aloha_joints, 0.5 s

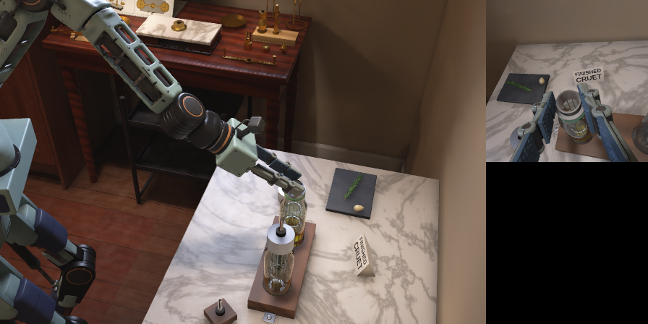R joints 0 34 -29 100 98 28 79, 715 -196 1066, 78 -3 -63, -3 -100 1, 34. Torso joints 378. Base. Camera 521 -1047 1869, 8 75 -66, 100 -10 1
[0.004, 0.594, -0.504, 1.737, 1.704, 0.484, 1.384, 0.25, 0.378, 0.000, 0.000, 0.000]

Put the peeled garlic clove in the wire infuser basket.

[0.005, 0.602, -0.500, 1.742, 1.736, 0.477, 1.346, 0.39, 0.378, 0.000, 0.000, 0.000]
